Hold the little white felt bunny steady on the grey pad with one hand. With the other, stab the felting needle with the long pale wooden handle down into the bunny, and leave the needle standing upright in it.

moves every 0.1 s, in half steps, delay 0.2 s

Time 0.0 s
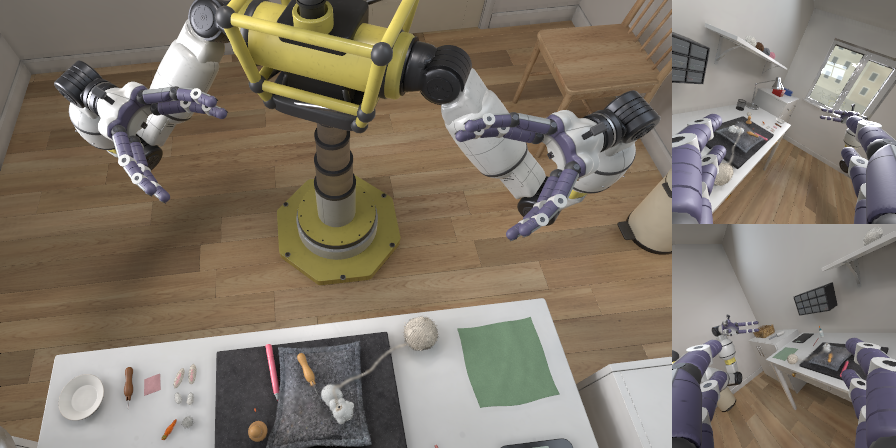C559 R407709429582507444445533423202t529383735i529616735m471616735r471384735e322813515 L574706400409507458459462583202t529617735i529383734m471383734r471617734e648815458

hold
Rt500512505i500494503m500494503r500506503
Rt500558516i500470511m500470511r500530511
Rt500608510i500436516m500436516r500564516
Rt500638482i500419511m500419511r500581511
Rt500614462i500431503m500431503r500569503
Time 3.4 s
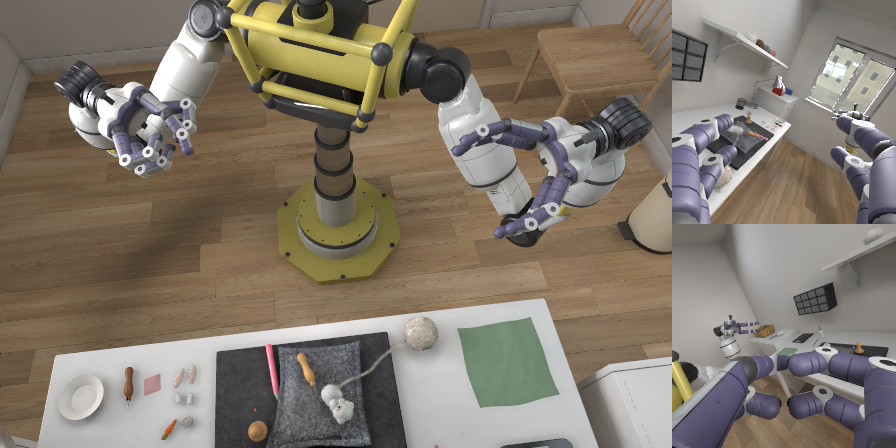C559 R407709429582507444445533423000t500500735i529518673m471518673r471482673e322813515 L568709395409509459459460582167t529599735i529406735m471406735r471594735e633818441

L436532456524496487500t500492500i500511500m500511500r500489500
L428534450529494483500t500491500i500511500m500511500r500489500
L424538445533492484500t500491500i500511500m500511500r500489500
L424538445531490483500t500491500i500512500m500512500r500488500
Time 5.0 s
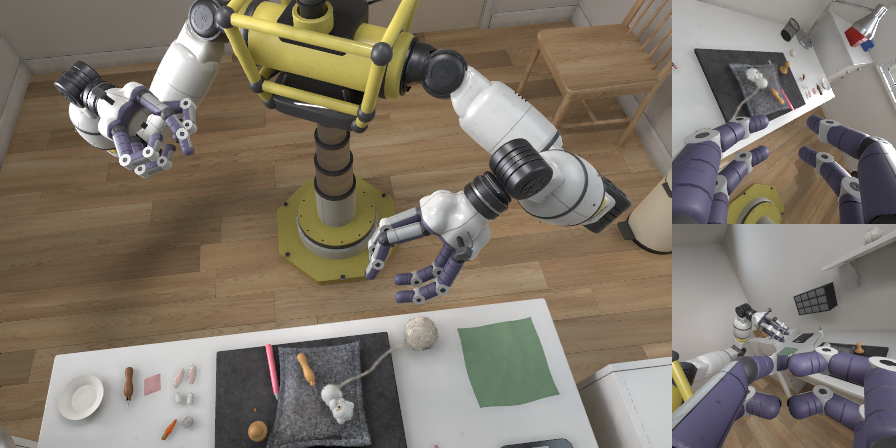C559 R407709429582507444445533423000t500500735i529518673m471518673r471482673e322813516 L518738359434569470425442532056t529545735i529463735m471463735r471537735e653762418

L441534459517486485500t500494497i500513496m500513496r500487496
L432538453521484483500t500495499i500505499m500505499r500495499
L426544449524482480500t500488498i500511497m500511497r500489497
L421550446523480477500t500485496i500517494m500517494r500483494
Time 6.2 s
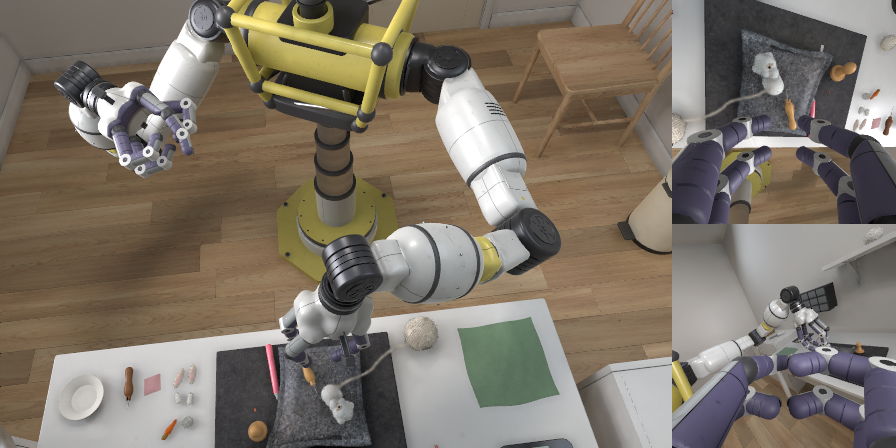C559 R407709429582507444445533423000t500500735i529518673m471518673r471482673e322813515 L478768331483598494405482474043t529534735i529466734m471466734r471534734e590735380

L470518480505482482500e440444492
L481512485502486487500e455456498
L488508489500490493500e476470500
Le493484500
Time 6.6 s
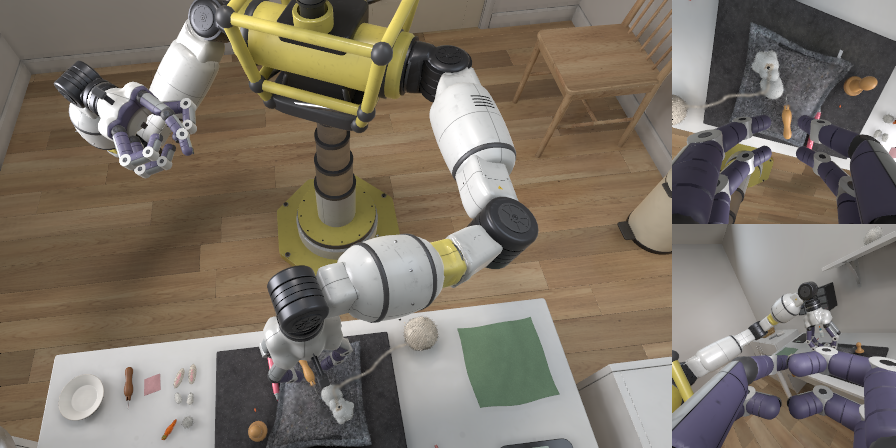C559 R407709429582507444445533423000t500500735i529518673m471518673r471482673e322813516 L473772327499600500408499460043t529534735i529466734m471466734r471534734e574722378

L499502497497498501500
hold
hold
L500502500t500498499i500501500m500501500r500499500
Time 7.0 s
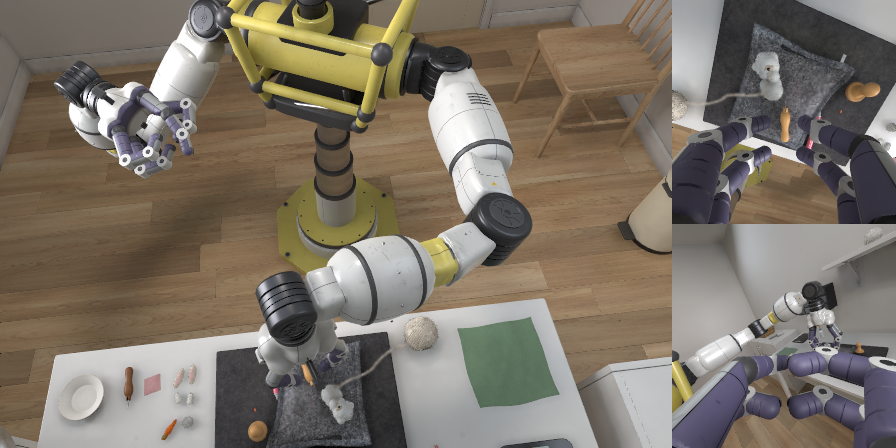C559 R407709429582507444445533423000t500500735i529518673m471518673r471482673e322813515 L472773326500600500409500458043t529534735i529466734m471466734r471534734e573720378

L499512502t500494499i500504500m500504500r500496500e503498499
L497524501t500495500e503492499
L497538501500498500500i500504500m500504500r500496500e509492501
L496548502t500499499i500504499m500504499r500496499e507504500
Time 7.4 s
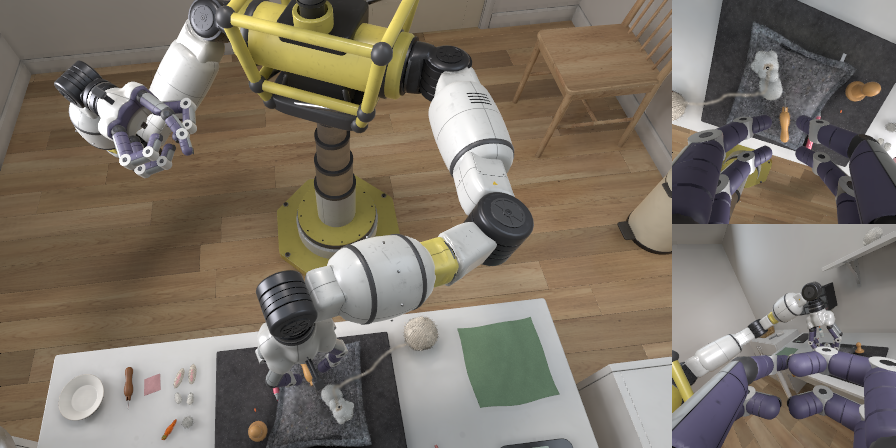C559 R407709429582507444445533423000t500500735i529518673m471518673r471482673e322813516 L471776327500600500409500458035t529529734i529469734m471469734r471531734e574719378

Re498500499 L499548502t500499500i500501500m500501500r500498500
L499542502t500496499i500504499m500504499r500496499
L500528500t500493498i500509497m500509497r500491497
L499526502t500501501i500499501m500499501r500501501
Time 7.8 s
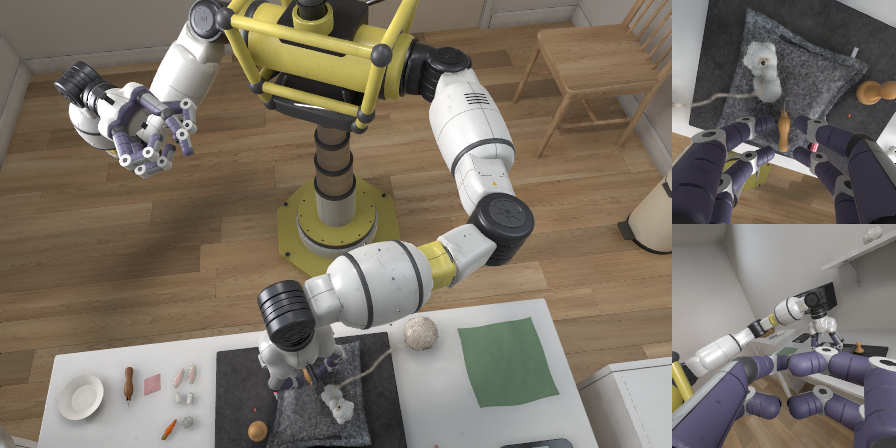C559 R406709429582507444445533423000t500500735i529518673m471518673r471482673e322813515 L471785327500600500410500457030t529527734i529472734m471472734r471528734e575721378

L499520497500498500500
L502510501t500505502
L502508501t500504501i500497501
Li500497501
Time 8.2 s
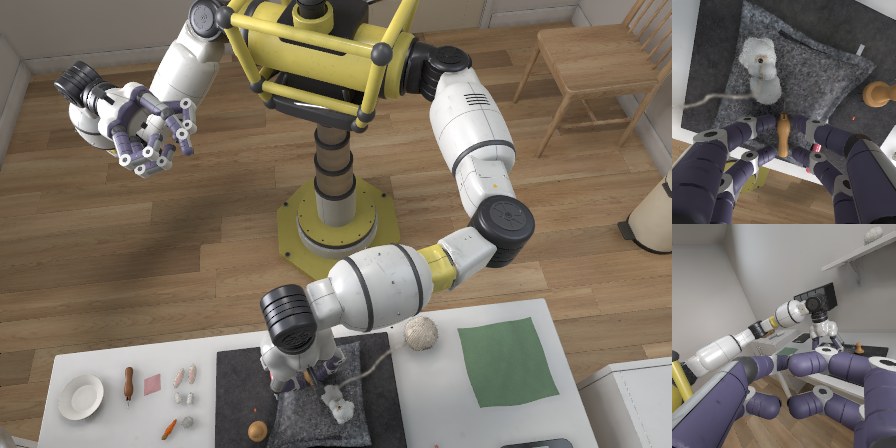C559 R407709429582507444445533423000t500500735i529518673m471518673r471482673e322813515 L471788327500600499410500456029t529527734i529473734m471472735r471528735e576723378

hold
Lt500496501i500504501m500505500r500495500
Lt500495500i500504500
Lt500494500i500505500m500506500r500494500
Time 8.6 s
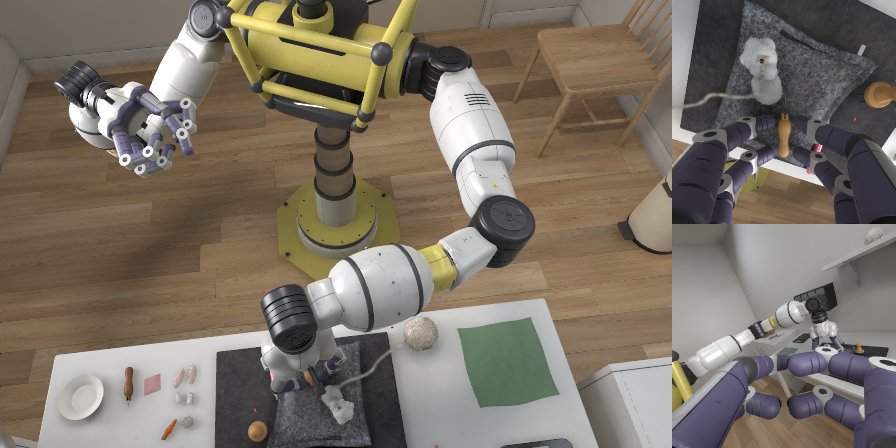C559 R407709429582507444445533423000t500500735i529518673m471518673r471482673e322813515 L471789327500600499410500456030t529528735i529473735m471472735r471528735e576723378

Lt500494500i500506500m500505500r500495500
Lt500495500m500505500r500495500
Lt500494500i500505500m500506500r500494500
Lt500499500i500501500m500501500r500499500
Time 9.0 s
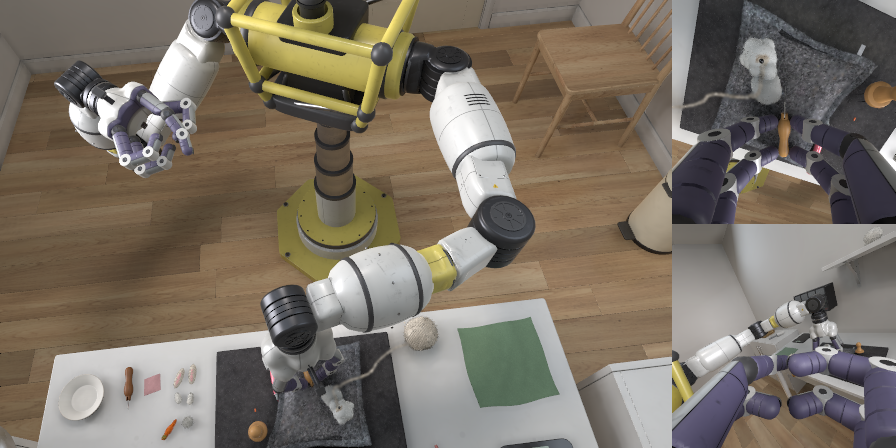C559 R407709429582507444445533423000t500500735i529518673m471518673r471482673e322813515 L471789327500600499410500456016t529521735i529479735m471479735r471521735e576723378

Lt500495498i500507497m500506497r500494497
Lt500492496i500513495m500513495r500488495
Lt500488495i500518493m500517493r500483493
hold
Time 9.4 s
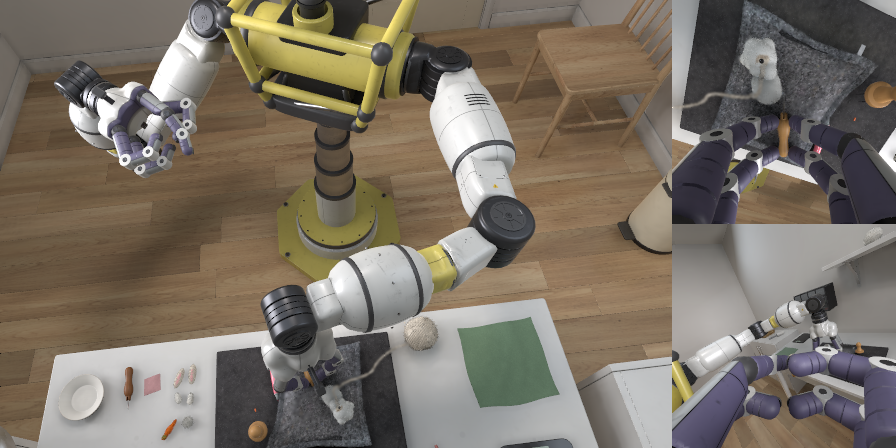C559 R407709429582507444445533423000t500500735i529518673m471518673r471482673e322813515 L471789327500600499410500456013t529518734i529480735m471481735r471519734e576723378

hold
R502502497 L498498499
R506504492501500503500 L498492499
R509506484501500506500 L498482499
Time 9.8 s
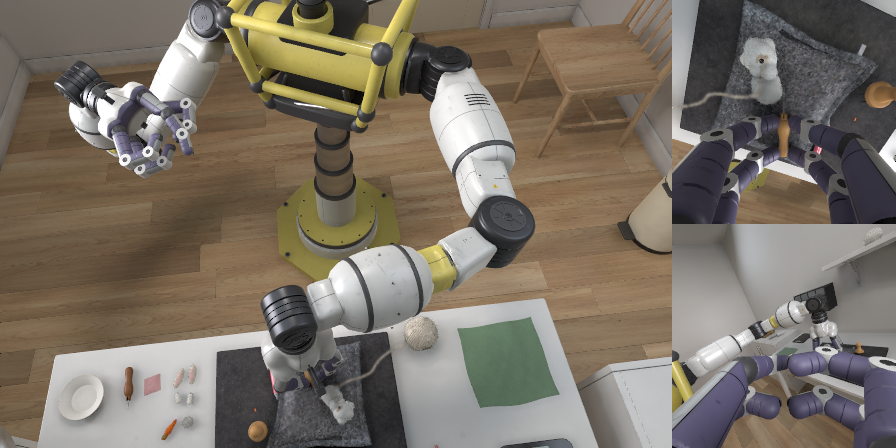C559 R407709429582507444445533423000t500500735i529518673m471518673r471482673e322813515 L471789327500600500410500456013t529518734i529480735m471482734r471519734e576723378

R513508477503500507500 L497472498m500513495r500487495
R517512468502502508500 L495464497t500499499i500503498m500503499r500498499
R522516462502502511500 L496454495501500503500t500499500i500502500r500497500
R528518456504502512500 L499442494501498506500t500501502i500498503m500498503r500502503
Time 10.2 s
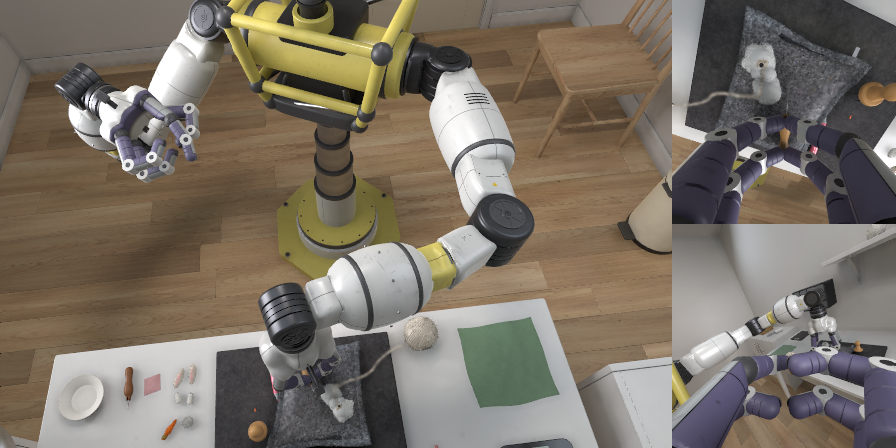C559 R410711424582512444443531424000t500500735i529518673m471518673r471482673e321810512 L470784326500600500410500456000t530512732i529490731m471489731r471511731e574720378

R526516459503502509500 L503452495501496506500i500498503
R513510477 L502476497t500499502i500500502m500501502r500499502
Lt500497501i500503501m500504501r500497501
Lt500496500m500504500r500496500
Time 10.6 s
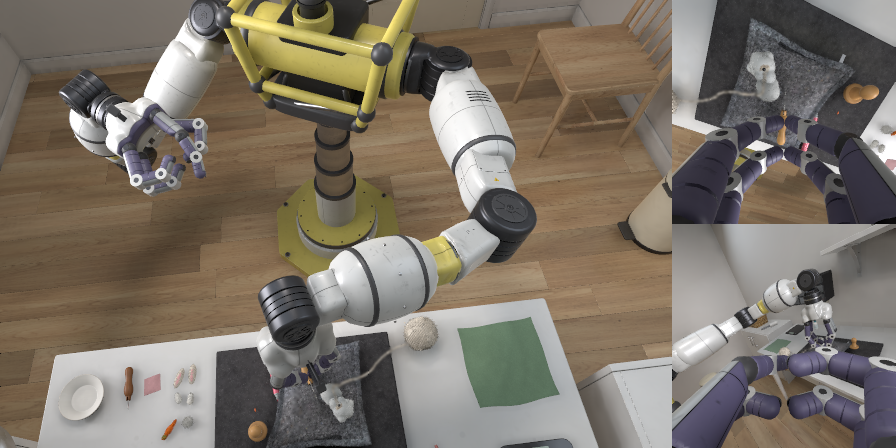C559 R414715416581518444441529425000t500500735i529518673m471518673r471482673e321806507 L470774326497600501411497454000t530512735i529488734m471488735r471512735e575717379

Lt500495498i500507497m500507497r500493497
Li500507497r500493497
L499502502t500499499i500503498m500503498r500497498
L499506504500502500500t500508500i500493500m500493500r500507500
